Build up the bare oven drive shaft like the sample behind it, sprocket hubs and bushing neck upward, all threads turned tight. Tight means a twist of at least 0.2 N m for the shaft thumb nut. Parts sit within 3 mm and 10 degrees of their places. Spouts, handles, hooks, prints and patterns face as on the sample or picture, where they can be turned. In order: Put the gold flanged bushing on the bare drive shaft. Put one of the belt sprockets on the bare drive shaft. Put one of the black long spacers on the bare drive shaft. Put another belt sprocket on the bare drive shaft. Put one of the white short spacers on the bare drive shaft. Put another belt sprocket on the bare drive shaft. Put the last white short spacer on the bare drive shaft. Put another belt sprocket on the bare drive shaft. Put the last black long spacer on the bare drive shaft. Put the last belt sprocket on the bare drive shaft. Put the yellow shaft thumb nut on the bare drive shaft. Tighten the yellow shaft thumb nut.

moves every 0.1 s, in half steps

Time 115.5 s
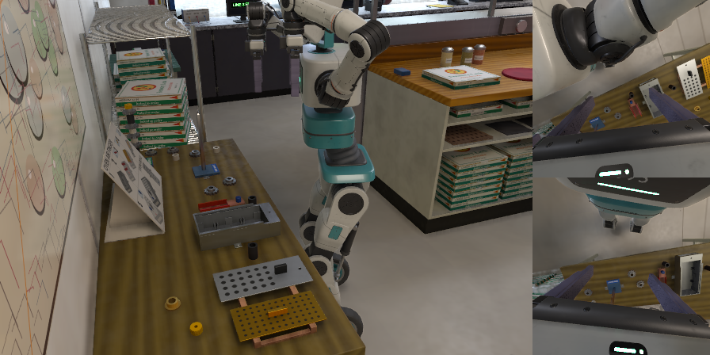C528 R486618656500600500500500400128e489562730 L517604597500600500500500400128e562557541

hold
B500500506
B500500521
B500500539
B500500552
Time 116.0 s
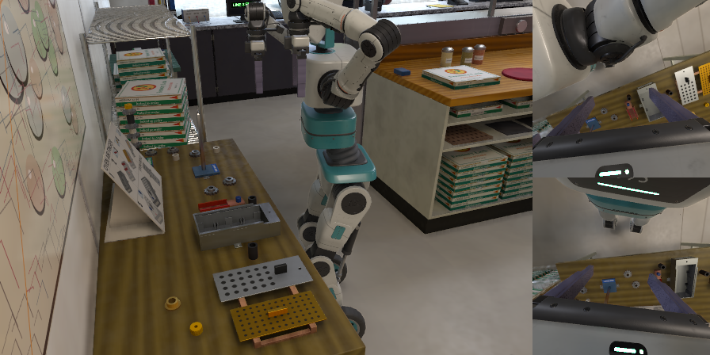C528 R487618650500600500508500400128e485562726 L522604594500600500508500400128e569557541

R501500498 L501500498 B500500556
R501500498 B500500551
B500500537
B500500518
hold
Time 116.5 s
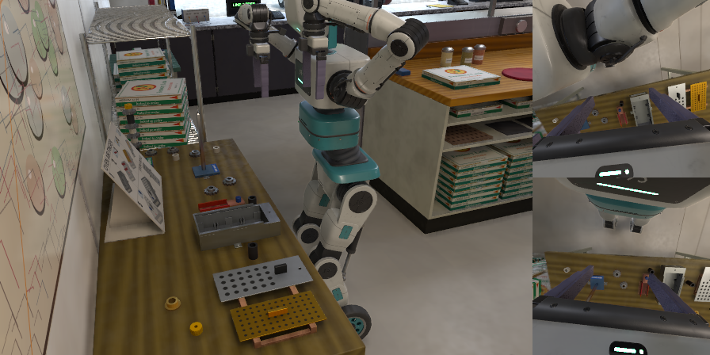C528 R489618639500600500521500402128e475562712 L531604588500600500521500402128e588557544

R498500504
hold
L500500500
hold
hold
R483494498495506504460 L490500485498490504460
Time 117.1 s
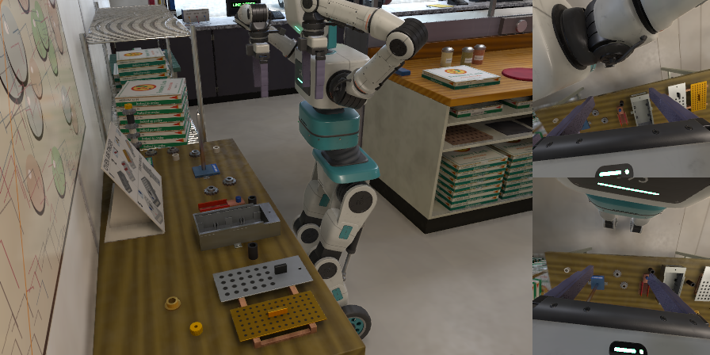C528 R489618640500600500521500402128e475562713 L531604589500600500521500402128e587557544

R463488496488512509460 L479500468498480508460
R434476496479524518460 L464500441498464517460
R407466499470534525500 L451500414496448523500
R387458507467542527460e513494573 L447502392496438525500
R375456516464548528460e516496575 L449508376496430528460
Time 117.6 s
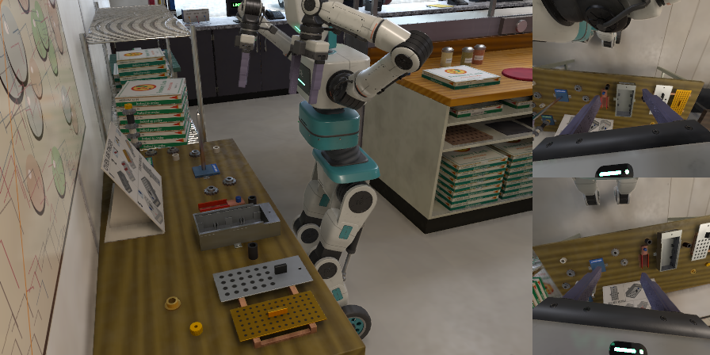C528 R469610640480596482497481402084e477561726 L520605571485599496556505417088e590566538

R373456529464552528466 L454516368498426529462e522566469
R377460542463554526500 L460522369501428528500e528556481
R380468553464556524500 L467526382504434527500e534542496
R383476564466558520500 L472528396504440525500e528536499
R387490573465560518500 L476532410506448522500e523534499
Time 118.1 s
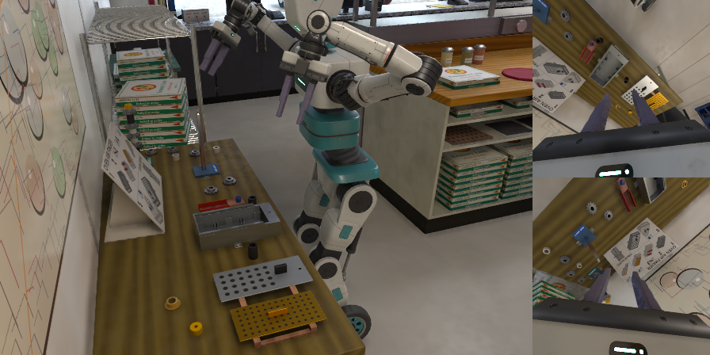C528 R435601653446579472460446426050e481564745 L510611538468593485591526466050e597580533

R393502579465562515500 L478534420507454520500
R402520583465564510500 L476538423507452520500
R411536584465564506500 L473544419511450522500
R416554579465564501500 L465558415517444527500
R424568572464564499500 L454570409521438532500
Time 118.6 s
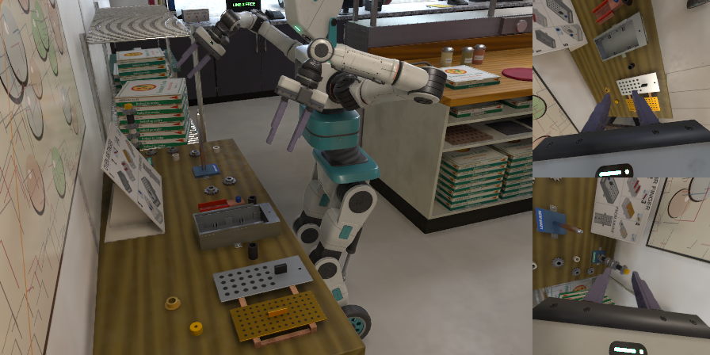C528 R407610677426566488435425487050e481575756 L500625514457587478586547520050e602586533

R432580563462564498500 L445578413525436534500
R435588556461562497500e479536497 L435580419528436536500
R440598547459562496500e474538488 L427582426533438536500
R444604540459562496500e469544481 L421584432534438537500
R444608531459560496500e467548473 L415584435534440537500
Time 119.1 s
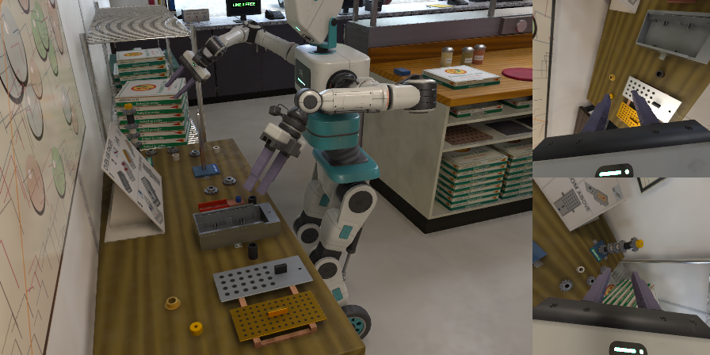C528 R392633690427568505441433545050e475584754 L483645496446580474546554570050e594591527

R444608527458560498500 L410584440534442534500
R445610525459560500500 L408584443535442533500
R445610522460560503500 L405582444535442533500
R445608525459562505500 L404582446532444529500
R445606525459562509500 L406582447530444528500
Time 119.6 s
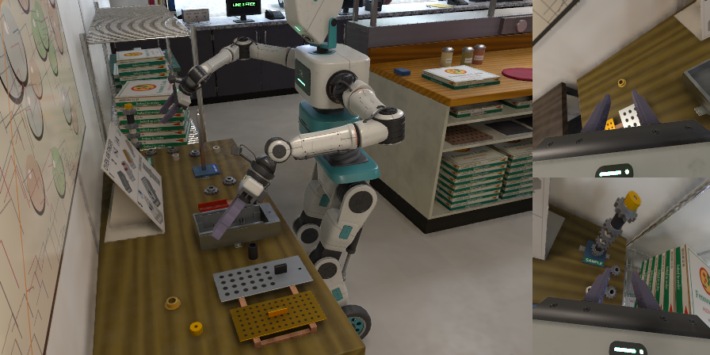C528 R377663698433572519482460590050e466600744 L458667480439573468488531594050e572611520

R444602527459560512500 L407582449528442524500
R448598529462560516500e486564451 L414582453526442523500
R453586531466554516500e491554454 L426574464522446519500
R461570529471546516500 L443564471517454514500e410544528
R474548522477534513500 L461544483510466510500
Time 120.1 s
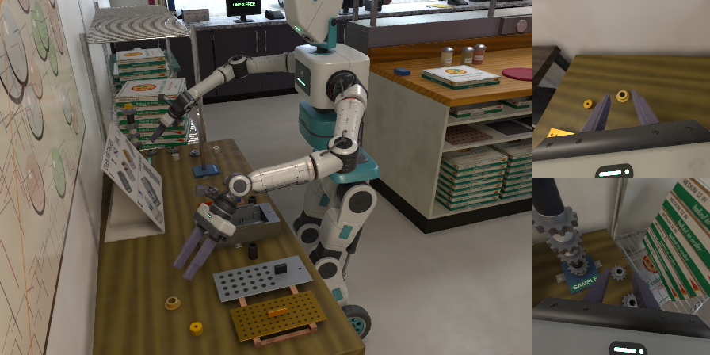C528 R364688706436571530535492593050e462617732 L437688470445571456441504580050e544630525

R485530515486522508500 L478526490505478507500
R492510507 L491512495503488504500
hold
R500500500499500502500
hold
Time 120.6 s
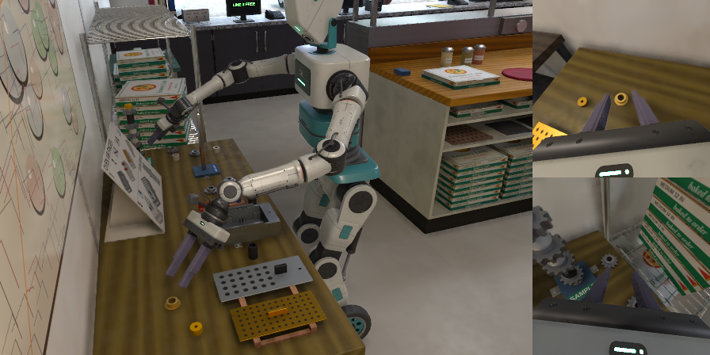C528 R362692708436570531544500590050e462620729 L434691469448571453433500574050e539633527

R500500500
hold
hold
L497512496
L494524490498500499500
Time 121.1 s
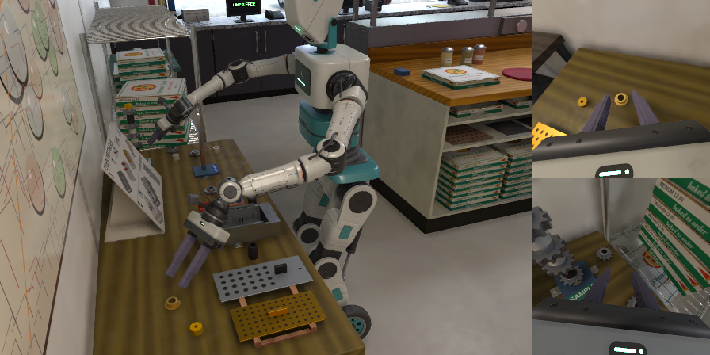C528 R362692708436570531544500590050e462620729 L434692468448571453433500574050e538633527

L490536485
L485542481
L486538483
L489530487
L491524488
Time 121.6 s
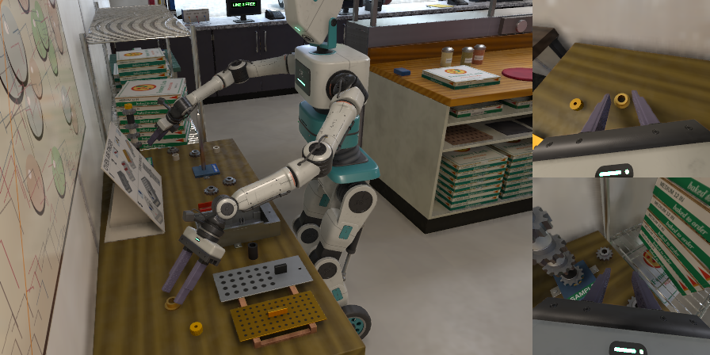C528 R362692708436570531544500590050e462620729 L430703464448571452433500574050e527637534

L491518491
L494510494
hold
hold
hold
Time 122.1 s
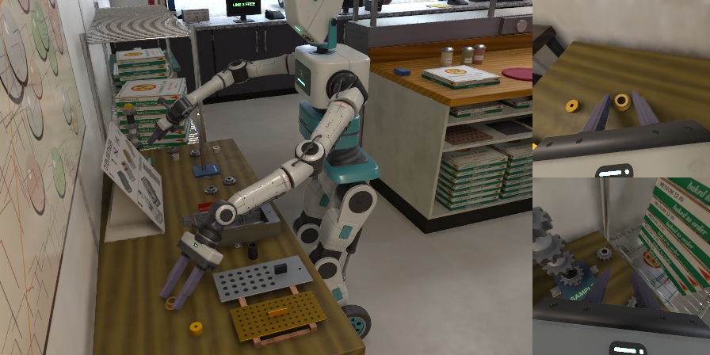C528 R362692708436570531544500590050e462620729 L429705463448571452433500574050e525637535

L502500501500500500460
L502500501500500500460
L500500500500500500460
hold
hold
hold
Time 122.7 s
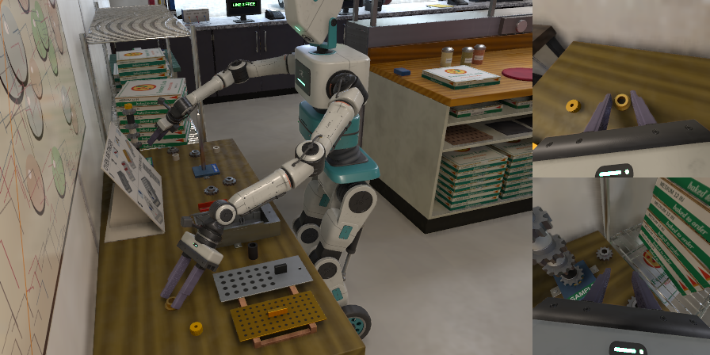C528 R362692708436570531544500590050e462620729 L429705463448571452433500574033e525637535

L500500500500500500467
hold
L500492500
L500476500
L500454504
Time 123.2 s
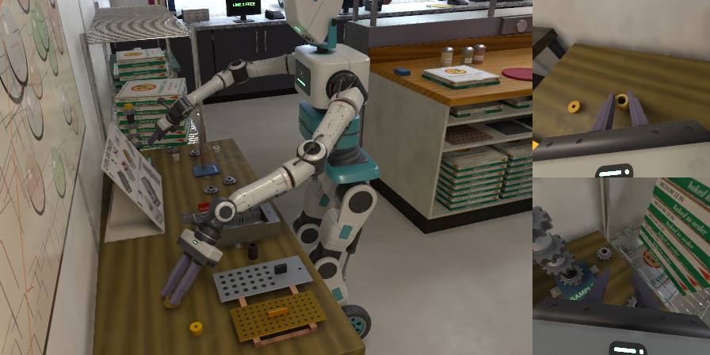C528 R362692708436570531544500590050e462620729 L429701463448571452433500574029e526637534

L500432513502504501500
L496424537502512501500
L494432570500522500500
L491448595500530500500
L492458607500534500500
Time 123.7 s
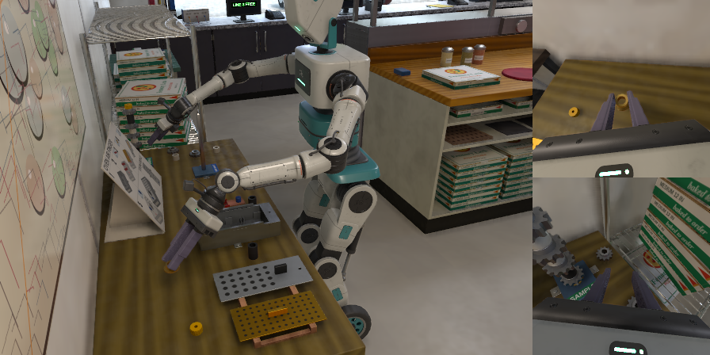C528 R362692708436570531544500590050e462620729 L428684480440570462447500585029e539631526

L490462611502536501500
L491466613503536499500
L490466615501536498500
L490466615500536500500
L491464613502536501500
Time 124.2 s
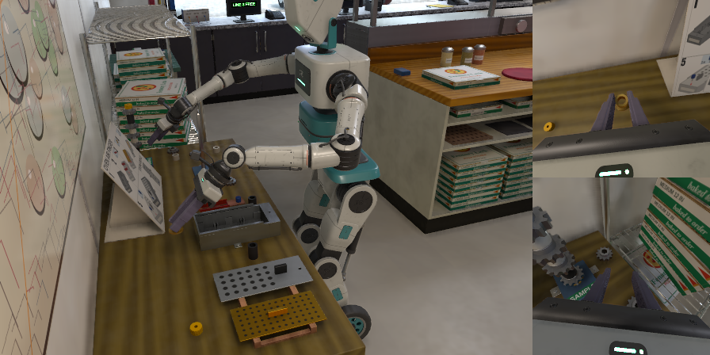C528 R362692708436570531544500590050e462620729 L426674510431570483477501597029e548627523

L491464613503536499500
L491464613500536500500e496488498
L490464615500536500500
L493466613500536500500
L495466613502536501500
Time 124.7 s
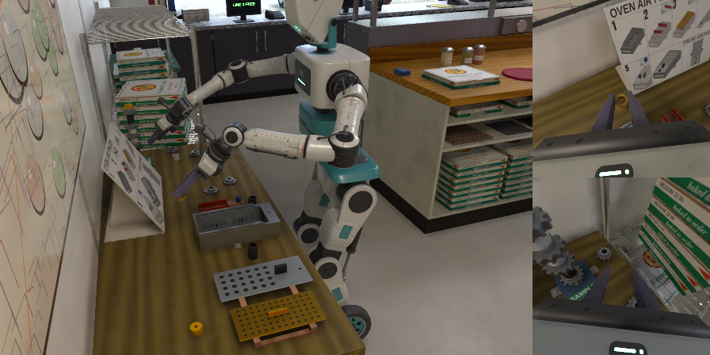C528 R362692708436570531544500590050e462620729 L425664541429571507510501600029e546625523

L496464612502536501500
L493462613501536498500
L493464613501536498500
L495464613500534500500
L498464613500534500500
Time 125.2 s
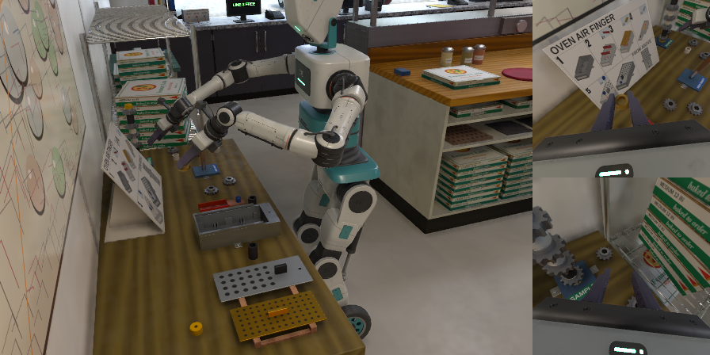C528 R362692708436570531544500590050e462620729 L424655572436571529542500591029e537626526

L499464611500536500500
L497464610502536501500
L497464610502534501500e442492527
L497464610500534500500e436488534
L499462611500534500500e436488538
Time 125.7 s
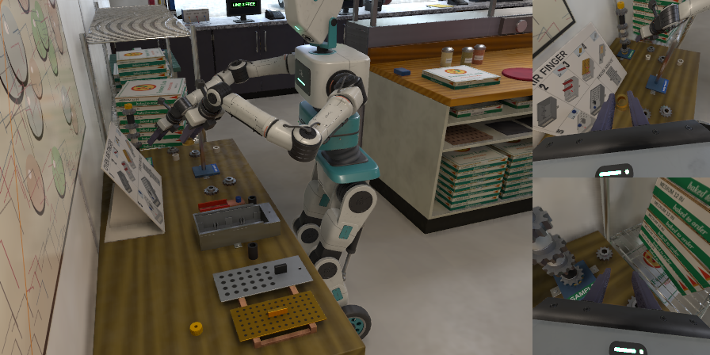C528 R362692708436570531544500590050e462620729 L424645602449571549569500572029e521625533

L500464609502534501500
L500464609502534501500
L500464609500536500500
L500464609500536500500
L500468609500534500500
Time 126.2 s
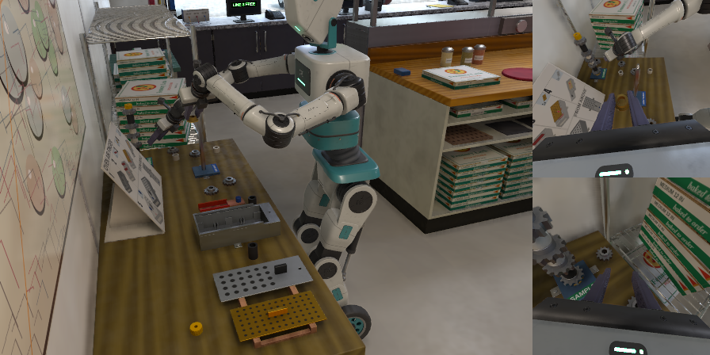C528 R362692708436570531544500590050e462620729 L425635632468571563589500545029e503620548

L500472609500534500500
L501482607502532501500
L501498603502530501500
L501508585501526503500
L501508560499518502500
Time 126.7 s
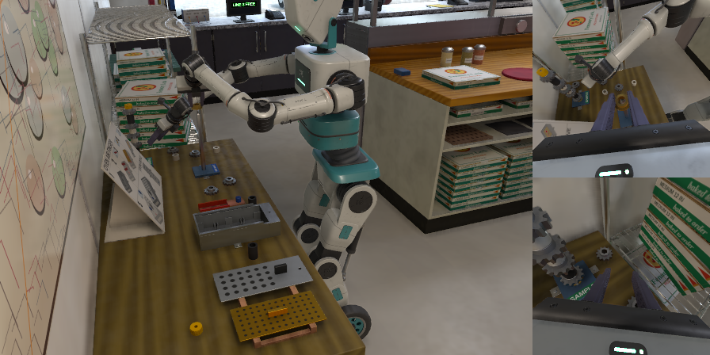C528 R362692708436570531544500590050e462620729 L425633659487571570598500519029e490616569

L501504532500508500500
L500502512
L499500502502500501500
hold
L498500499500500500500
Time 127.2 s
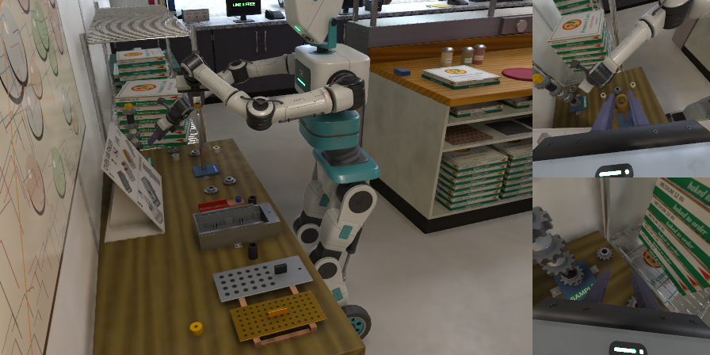C528 R362692708436570531544500590050e462620729 L425634661488570570599500517029e489616573

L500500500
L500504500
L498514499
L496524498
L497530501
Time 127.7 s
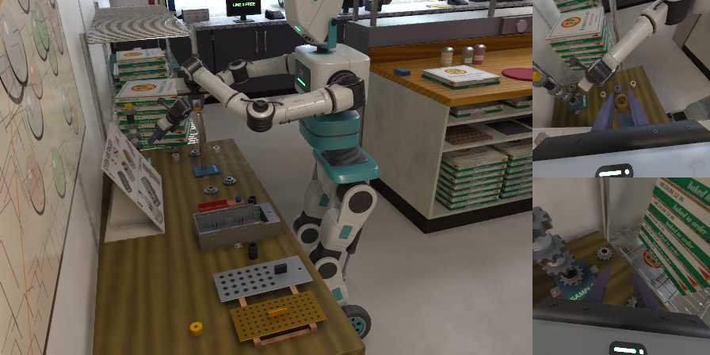C528 R362692708436570531544500590050e462620729 L425637661488570570599500517029e489617573

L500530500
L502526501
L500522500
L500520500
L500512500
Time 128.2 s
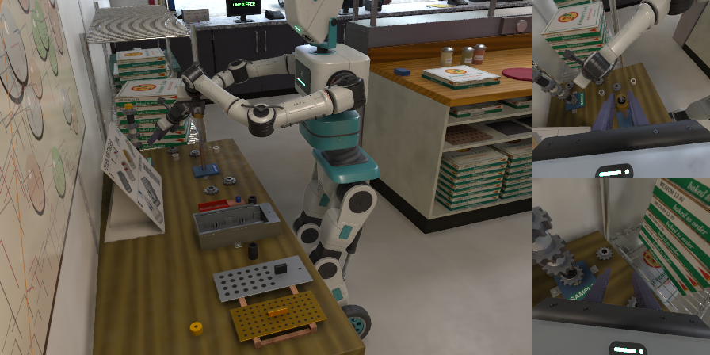C528 R362692708436570531544500590050e462620729 L425644661488571570599500517029e490621572

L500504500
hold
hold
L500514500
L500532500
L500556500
